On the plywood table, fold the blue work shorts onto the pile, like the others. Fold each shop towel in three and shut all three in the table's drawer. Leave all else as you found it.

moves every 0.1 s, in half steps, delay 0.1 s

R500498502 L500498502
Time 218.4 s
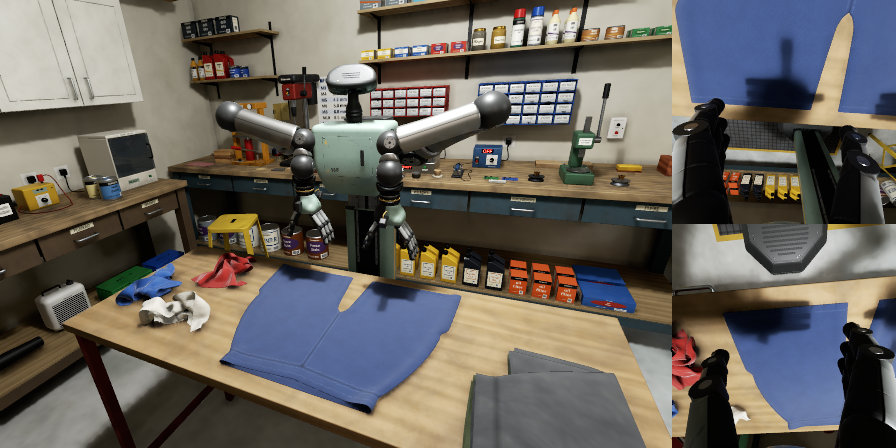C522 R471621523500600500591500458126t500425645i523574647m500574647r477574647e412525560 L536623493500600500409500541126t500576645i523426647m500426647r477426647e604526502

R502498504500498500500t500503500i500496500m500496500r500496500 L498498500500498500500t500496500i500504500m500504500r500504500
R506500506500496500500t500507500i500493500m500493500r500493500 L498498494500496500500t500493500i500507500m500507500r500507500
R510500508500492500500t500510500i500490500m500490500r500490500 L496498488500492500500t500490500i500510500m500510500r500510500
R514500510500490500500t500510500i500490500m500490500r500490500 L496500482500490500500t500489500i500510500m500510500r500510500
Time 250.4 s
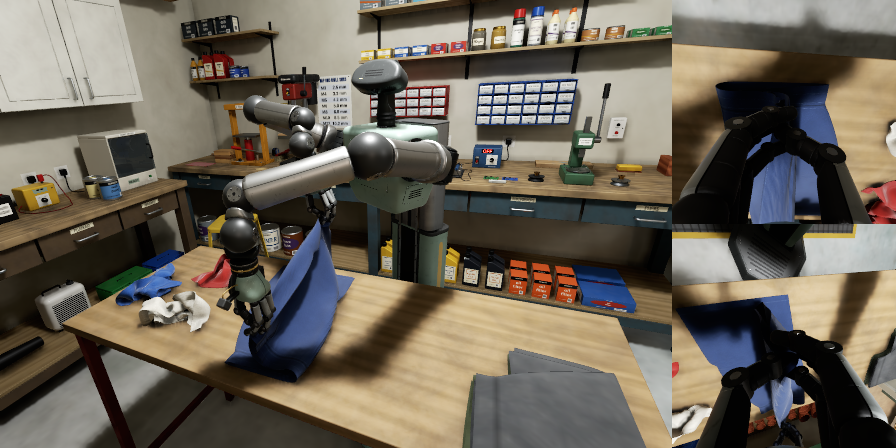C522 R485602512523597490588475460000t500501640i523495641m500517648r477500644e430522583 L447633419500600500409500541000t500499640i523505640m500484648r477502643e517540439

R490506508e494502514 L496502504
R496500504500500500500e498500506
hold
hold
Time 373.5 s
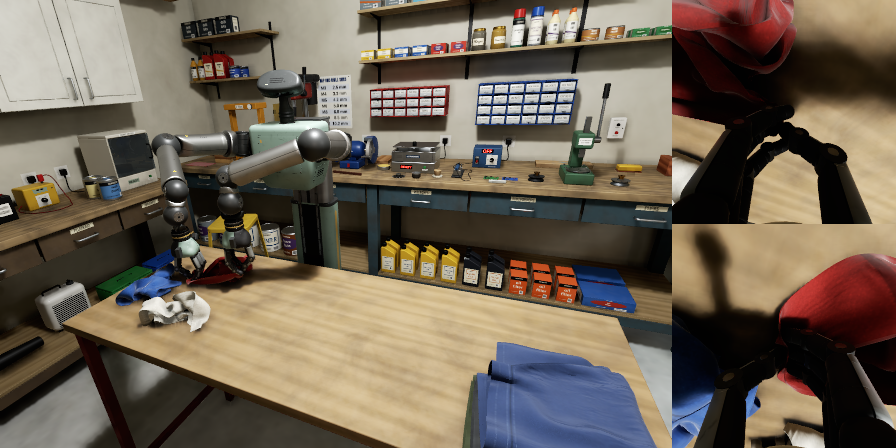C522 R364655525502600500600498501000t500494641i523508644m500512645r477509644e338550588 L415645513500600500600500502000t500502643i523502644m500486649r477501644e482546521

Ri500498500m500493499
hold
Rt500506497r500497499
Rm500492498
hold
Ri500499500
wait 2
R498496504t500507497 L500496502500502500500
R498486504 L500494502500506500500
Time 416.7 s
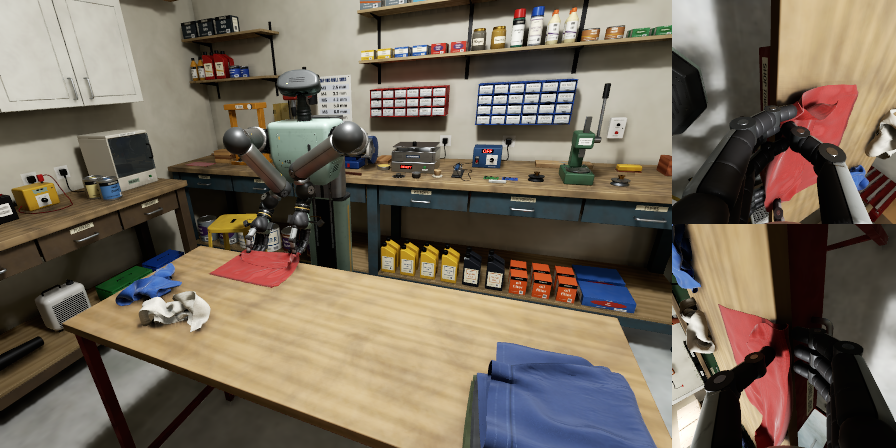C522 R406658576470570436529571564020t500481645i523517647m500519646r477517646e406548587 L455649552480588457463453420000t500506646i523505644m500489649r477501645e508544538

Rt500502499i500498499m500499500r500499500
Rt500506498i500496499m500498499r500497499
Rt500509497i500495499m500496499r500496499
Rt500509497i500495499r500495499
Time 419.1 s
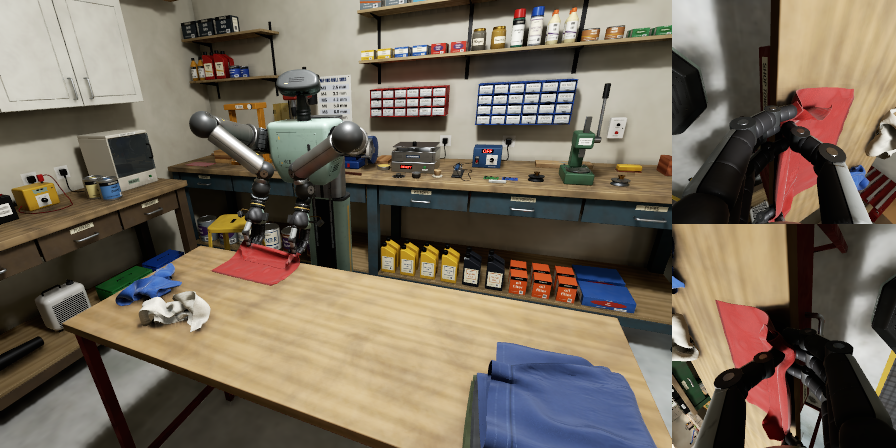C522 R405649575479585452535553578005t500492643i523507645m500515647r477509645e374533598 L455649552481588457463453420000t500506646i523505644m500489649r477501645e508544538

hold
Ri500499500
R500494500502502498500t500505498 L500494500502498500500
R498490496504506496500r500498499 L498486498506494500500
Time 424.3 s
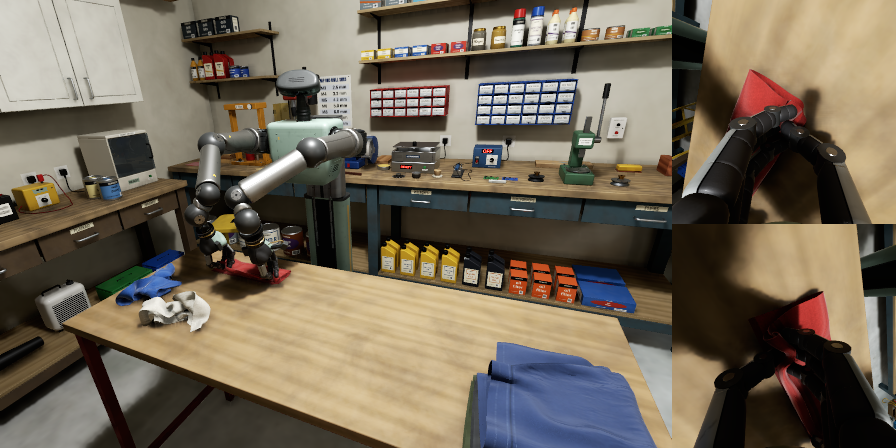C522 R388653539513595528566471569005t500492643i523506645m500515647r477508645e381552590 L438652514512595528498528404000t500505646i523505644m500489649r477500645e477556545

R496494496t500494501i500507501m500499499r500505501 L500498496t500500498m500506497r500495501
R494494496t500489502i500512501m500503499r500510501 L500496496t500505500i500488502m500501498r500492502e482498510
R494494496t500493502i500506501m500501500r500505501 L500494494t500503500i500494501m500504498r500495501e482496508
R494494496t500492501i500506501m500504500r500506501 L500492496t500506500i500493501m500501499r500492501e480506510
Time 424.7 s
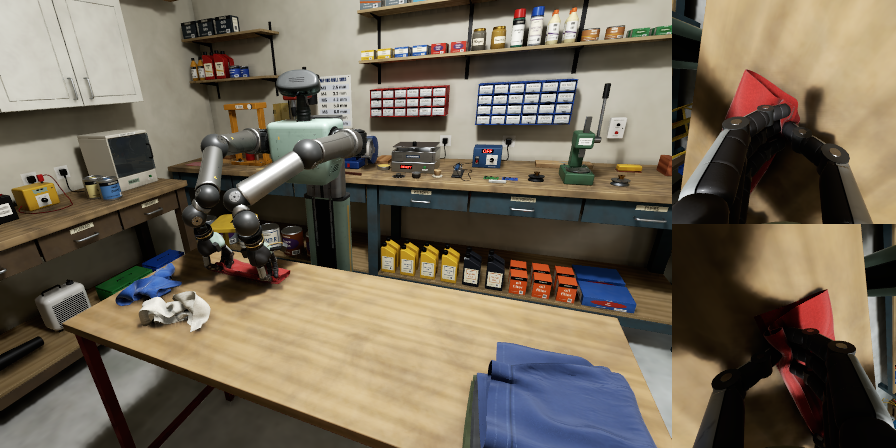C522 R387653537513595529566470569010t500487644i523512646m500514646r477513646e384553590 L437653512512595529498529404000t500508645i523496646m500490648r477495646e474556547

R494494496t500496500m500502500r500502500 L500494496t500504500i500497500m500501499r500496500e480512510
R496494496t500494500i500506500m500505500r500505500 L500494496t500506500i500494500m500497499r500495500e482508510
R496496498t500493500i500508500m500508500r500508500 L502496496t500507500i500492500m500492500r500493500e486504508
Rt500493500i500507500 Lt500509500i500489500m500489500r500490500e490506506
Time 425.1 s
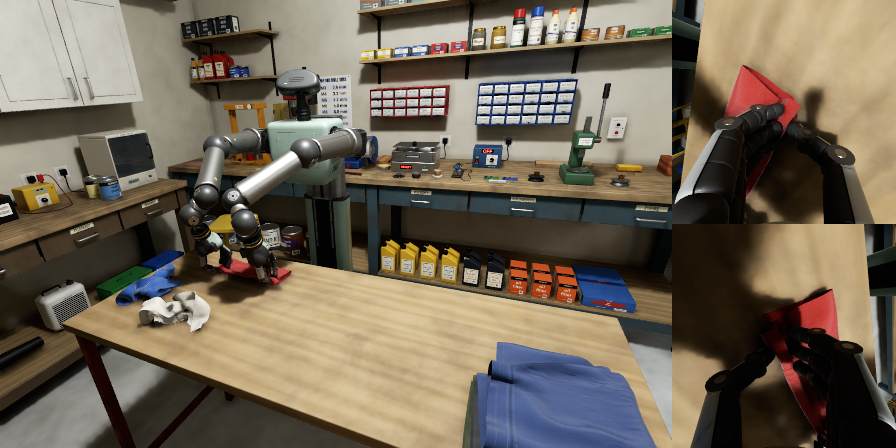C522 R386652536513595529566470569020t500480645i523518647m500518646r477518647e386554589 L437651510512595529497529404005t500513645i523490646m500491646r477489646e472556548

Lt500511500i500488500m500488501r500489500
Lt500509500i500491500m500490500r500491500
hold
Lm500497500
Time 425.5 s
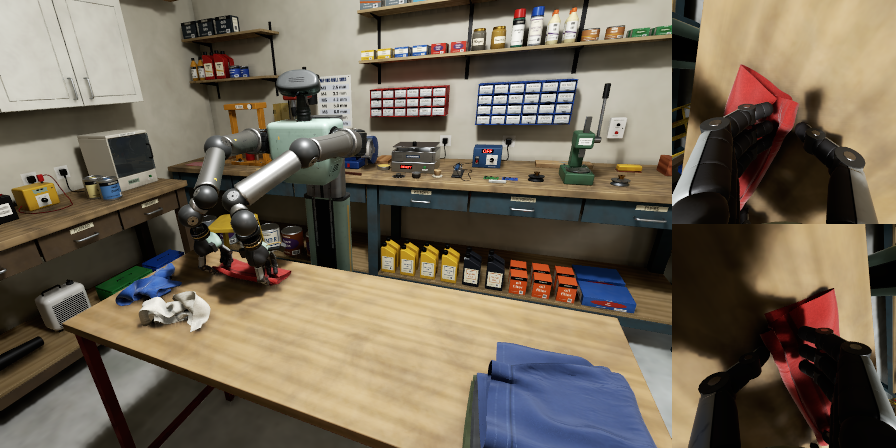C522 R385651535513595529566470569033t500474645i523525647m500525646r477525647e387555589 L437651509512595528497529404028t500523645i523478646m500478647r477478646e472556548

hold
R502498506 L504498506
hold
L504498506
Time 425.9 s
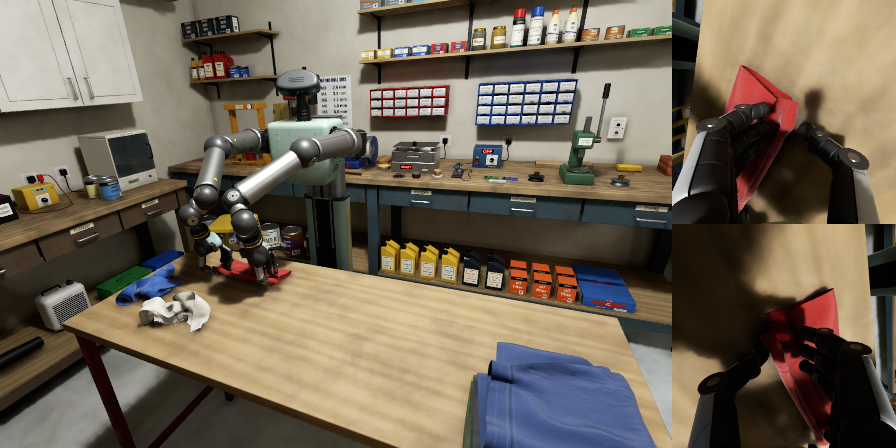C522 R386651535513595529566470569034t500473645i523525647m500525646r477525647e387554589 L437651509512595528498529404034t500526645i523475647m500475647r477475647e472556548

R500500506
hold
R500498506
R500492506496498500500 L504492506496502502500
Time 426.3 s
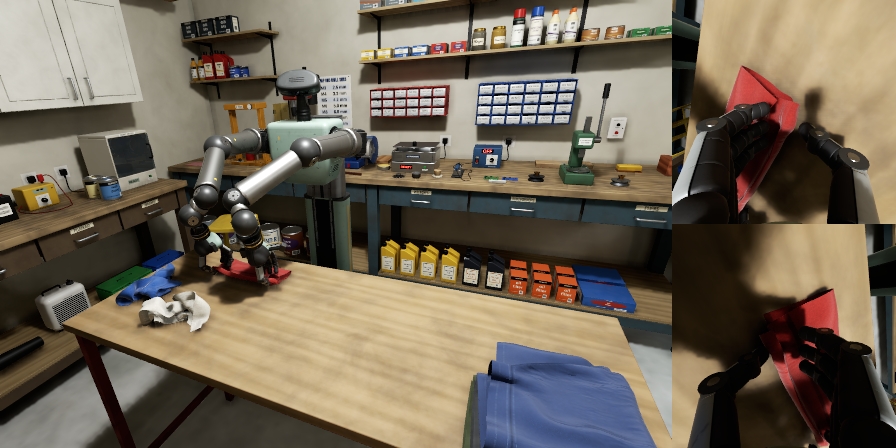C522 R386652535513595529566470569034t500473645i523525647m500525646r477525647e386554589 L437651510512595528498529404034t500526645i523475647m500475647r477475647e472555548

R500482506492496502500 L504484506494504504500
R502472508488494504500 L504470506490506506500
R504464508484490504500 L504464508486510508500
R502458508480488504500 L506456508482512510500
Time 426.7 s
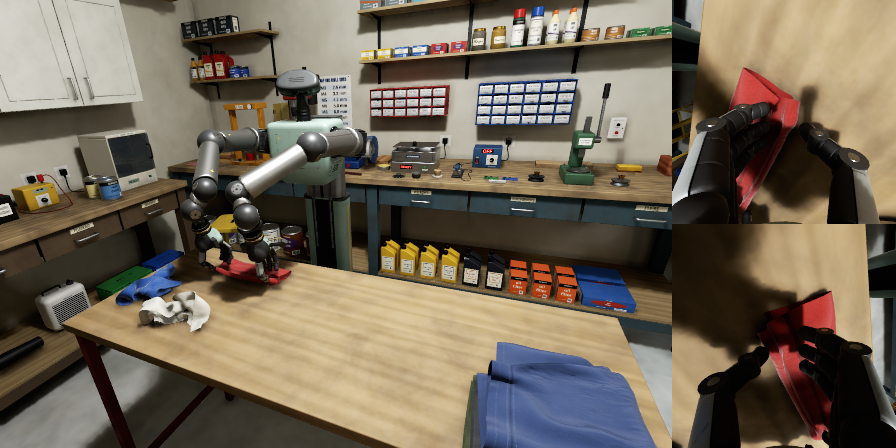C522 R386648536510597523564476574034t500473645i523525647m500525646r477525647e381549591 L437647510510597523493523403034t500526645i523475647m500475647r477475647e478551545

R504456510478486506500 L506456508480514510500
R506458514476486508500 L506458512478516510500
R510464518476486510500 L508464516480518510500
R512468522478488510500 L512468520480518510500
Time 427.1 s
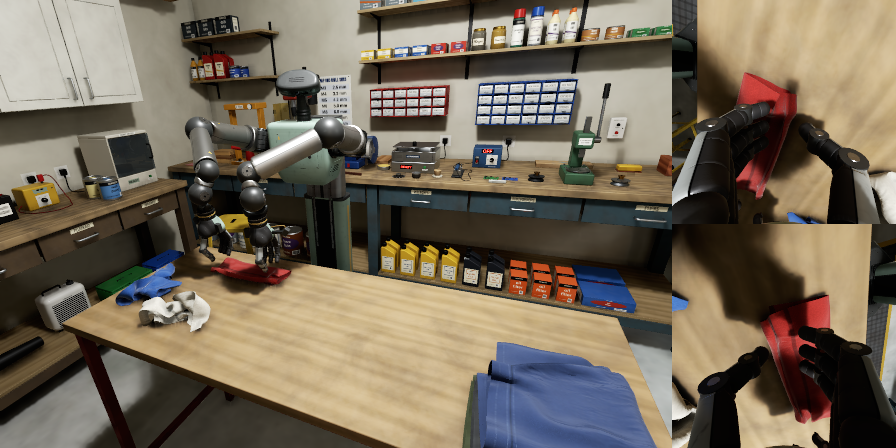C522 R386639538503600507556493582034t500473645i523525647m500525646r477525647e368538599 L438639511505600507481508402034t500526645i523475647m500475647r477475647e494540542

R516470526478488510500 L516472524480516508500
R516474528478486510500 L518474528480516508500
R518474530478486510500 L516474530480518508500
R516476528480488510500 L516476528482516508500
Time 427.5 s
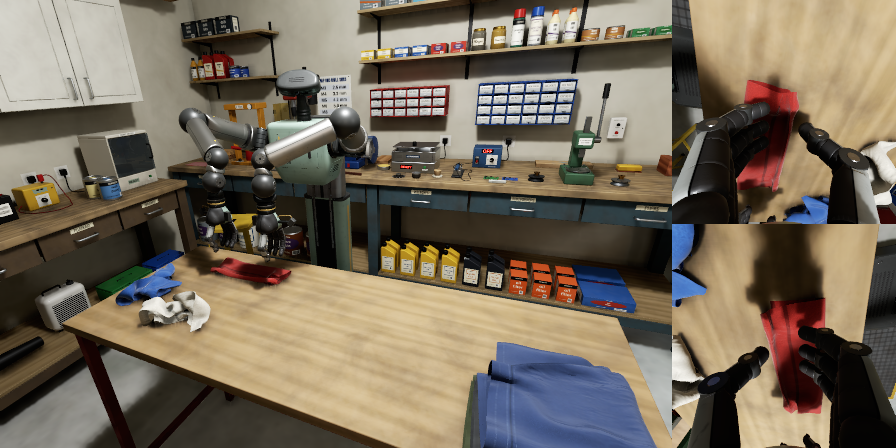C522 R389633542495599490547511587034t500473645i523525647m500525646r477525647e361530607 L441633516498600492468491406034t500526645i523475647m500475647r477475647e507533542

R514480524482490508500 L514480524486514506500
R510484518486492506500 L510484516488510506500
R506488512492496504500 L506488510492506504500
R502494506496498502500 L504492506
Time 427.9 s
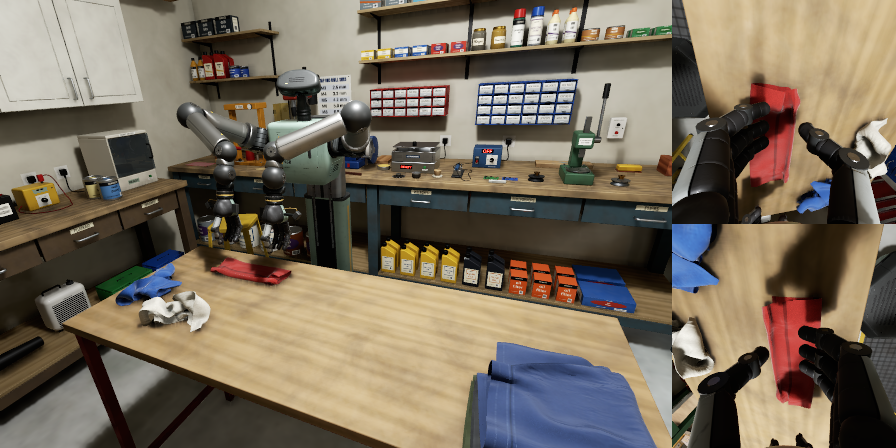C522 R392629546490597477540525588034t500473645i523525647m500525646r477525647e357525613 L443629520492598482461480410034t500526645i523475647m500475647r477475647e515529543

hold
hold
hold
hold
hold
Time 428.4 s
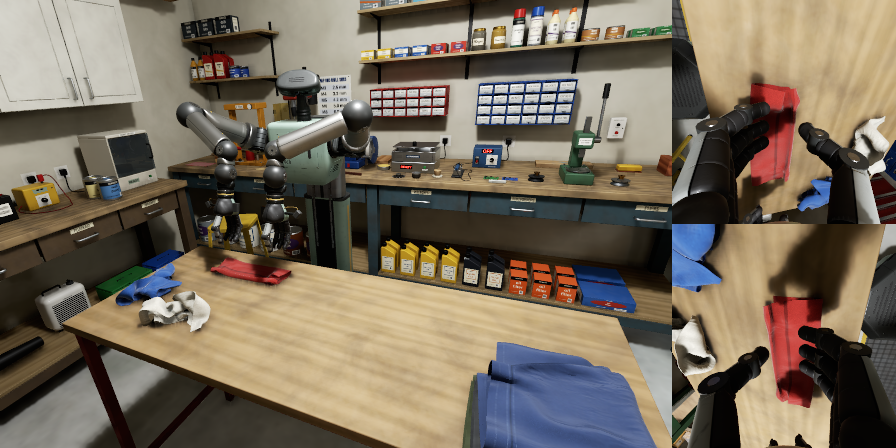C522 R392629547490597476540526588034t500473645i523525647m500525646r477525647e357525613 L444629521491598481460479411034t500526645i523475647m500475647r477475647e517529543

L500500502
R500498500 L498500500
L498498500
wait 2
B496500500
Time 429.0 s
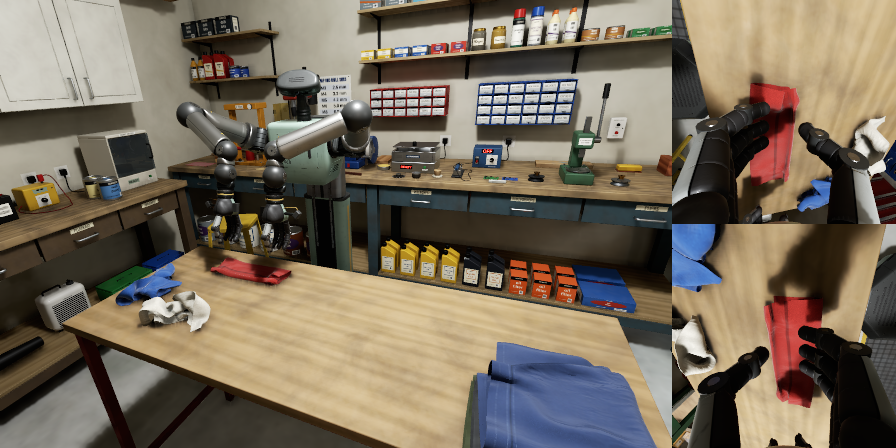C522 R392629546490597477540526588034t500473645i523525647m500525646r477525647e357525613 L443629520492598481460480411034t500526645i523475647m500475647r477475647e516529543

B485499500
L502498504498502500500 B469498500
B455498501
L504490514498500500500 B447498501
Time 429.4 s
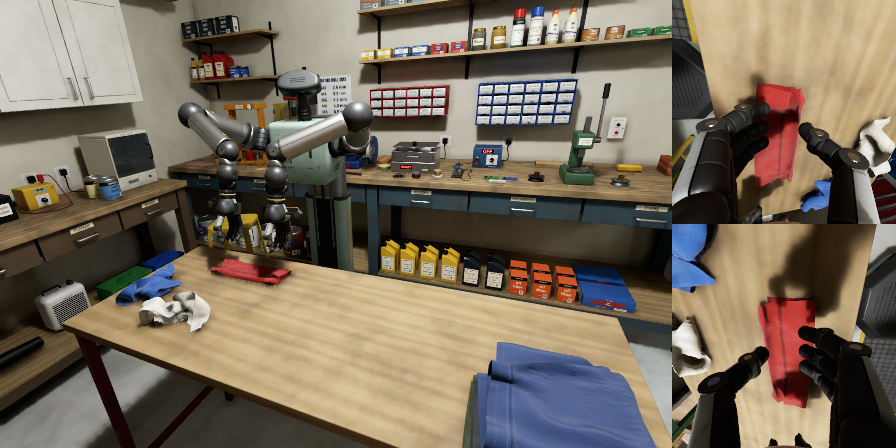C522 R394630551490597477540525588034t500473645i523525647m500525646r477525647e359524619 L445630525492598482460480411034t500526645i523475647m500475647r477475647e519528549

R504494508 B445497500
B449497500
B460498500
B475499500
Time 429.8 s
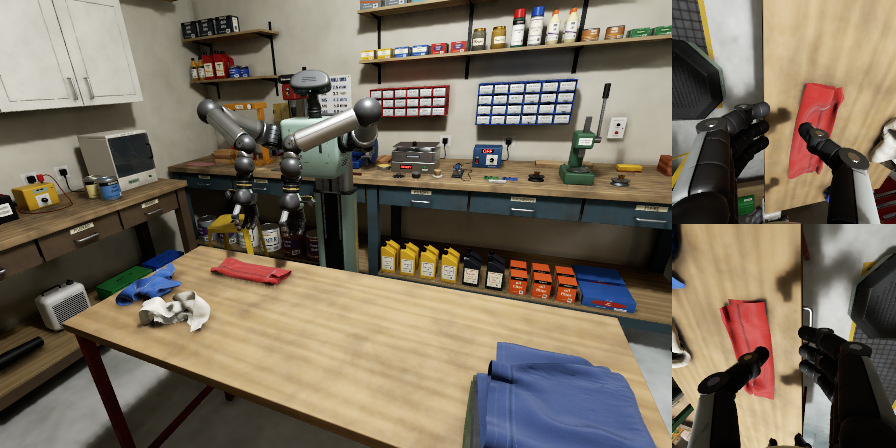C522 R404628574490597476540526588034t500473645i523525647m500525646r477525647e368525640 L455628548492598481460479411034t500526645i523475647m500475647r477475647e527528570

L498504494
hold
hold
hold
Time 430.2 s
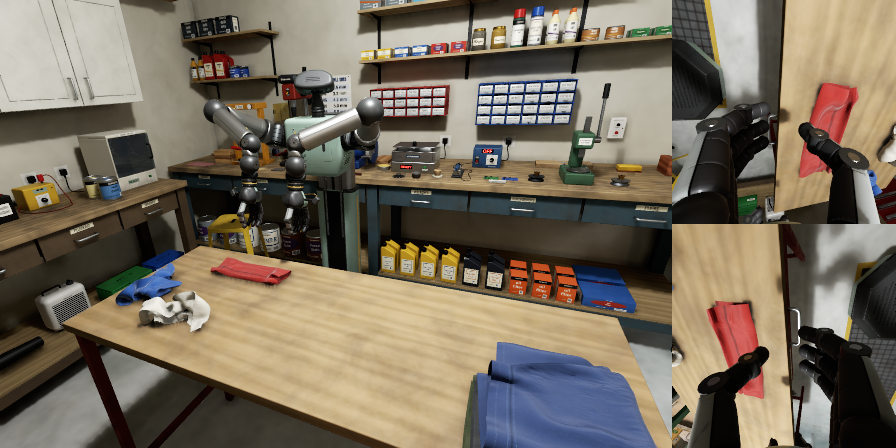C522 R406629579490597476540526588034t500473645i523525647m500525646r477525647e370525646 L457629553492598481460479411034t500526645i523475647m500475647r477475647e529529576

hold
hold
hold
hold
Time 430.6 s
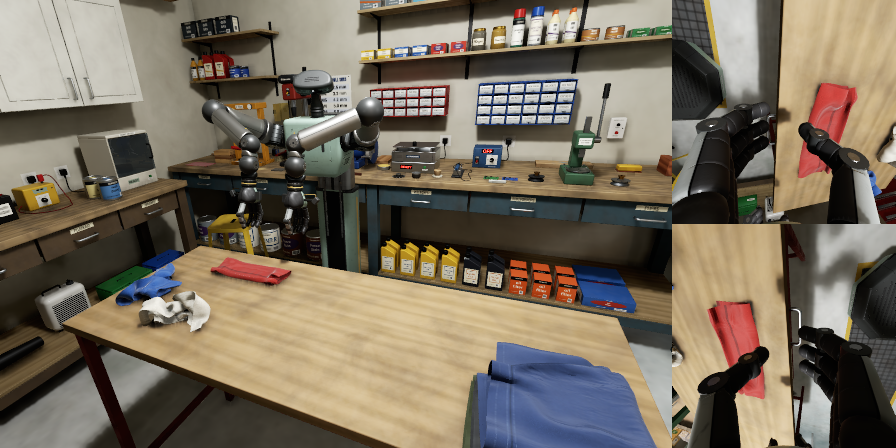C522 R406629579490597476540526588034t500473645i523525647m500525646r477525647e370524646 L457629553492598481460479411034t500526645i523475647m500475647r477475647e529528576

hold
hold
R506504506496500502500t500498500i500502500m500502500r500502500
R512512512492500502500t500497500i500503500m500503500r500503500
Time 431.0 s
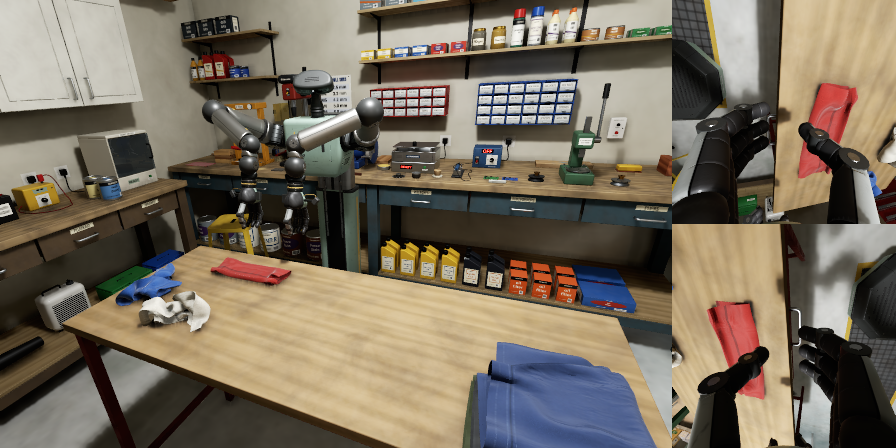C522 R405629579490597477540526588034t500473645i523525647m500525646r477525647e370525646 L457629553492598481460479411034t500526645i523475647m500475647r477475647e529529576

R518526518490500504500
R522534520486500508500
R530542524482500508500
R536548527480500508500
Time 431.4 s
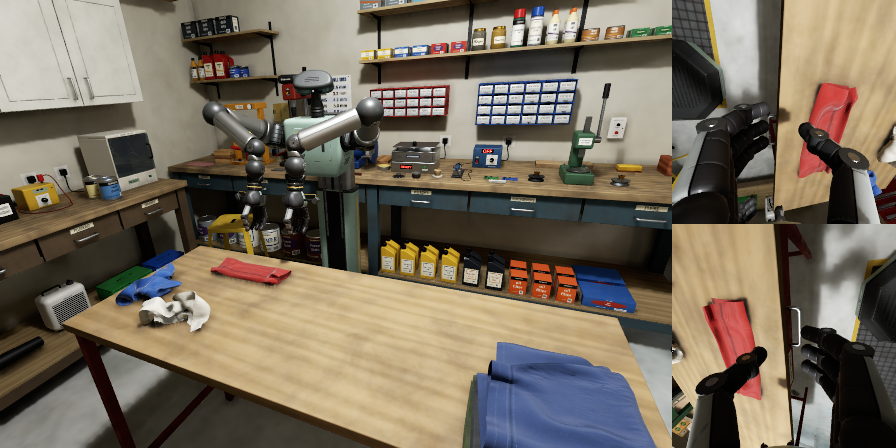C522 R409634582486594469539534586039t500471645i523528647m500528647r477528647e371527644 L457629553492598481460479411034t500526645i523475647m500475647r477475647e529529576

R536550527478500510500
R534550525478500510500
R530552520478502510500e553538451
R526554512478502510500e561546449
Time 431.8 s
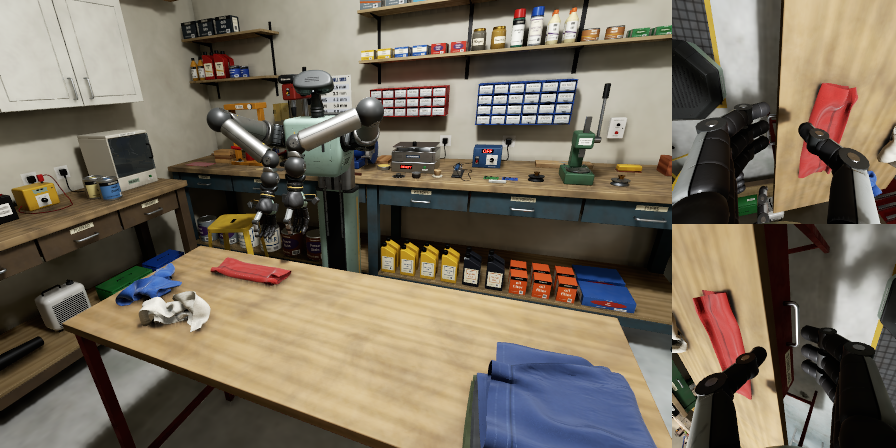C522 R416645586480587455536549579040t500470645i523528647m500528647r477528647e378534636 L457629553492598481460479411034t500526645i523475647m500475647r477475647e529529576

R524556506478500510500e563558451
R522560502478500510500e569570453
R522562502478500510500e571578459
R520562500478500510500e573584467
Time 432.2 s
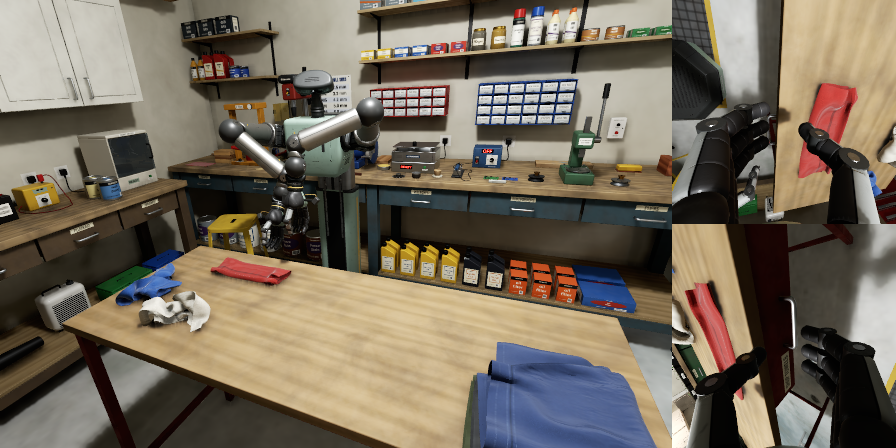C522 R421658587473577442532564570040t500470645i523528647m500528647r477528647e392546625 L457629553492598481460479411034t500526645i523475647m500475647r477475647e529529576

R518562500478500510500e578588475
R514560500478500510500e568596485
R508554492482500508500e534588495
R498548484488500504500e498572508
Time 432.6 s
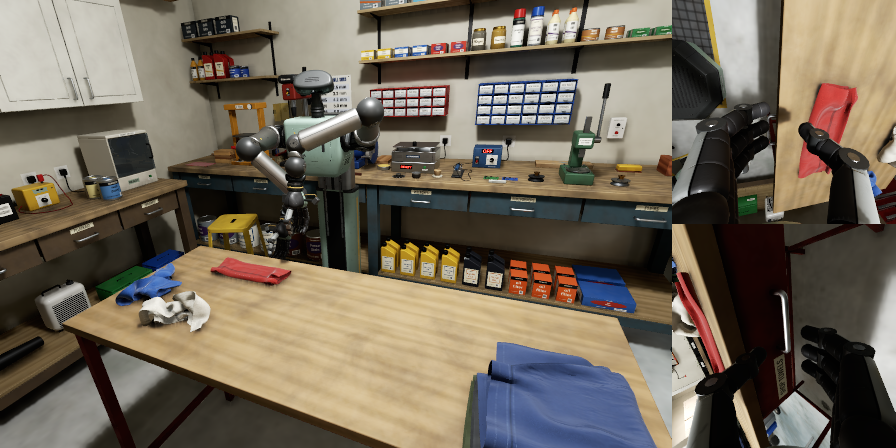C522 R425671586468565430526576559040t500470645i523528647m500528647r477528647e408565619 L457629553492598481460479411034t500526645i523475647m500475647r477475647e529529576

R488542476492500502500e476550512
R484536472494500502500e470536512
R488524476496500502500e480520508
R494516484496500502500e490512502
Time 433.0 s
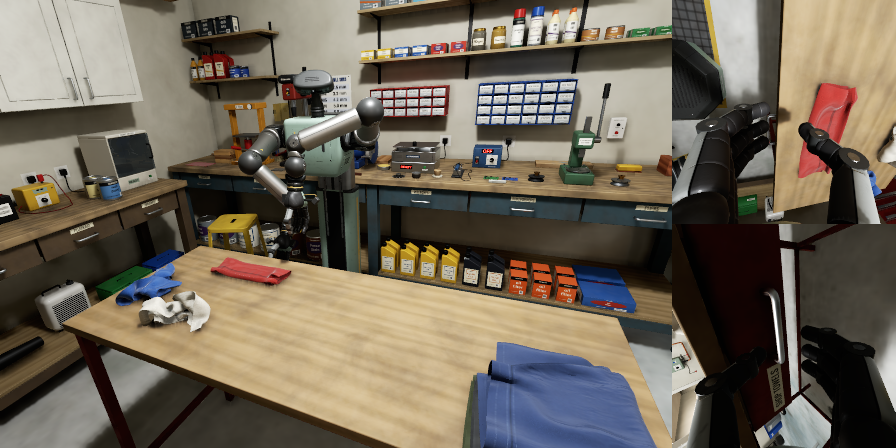C522 R423680581466559426524581553040t500470645i523528647m500528647r477528647e406577621 L457629553492598481460479411034t500526645i523475647m500475647r477475647e529528576

R496506492498500500500e494502502
Re494496500
hold
hold
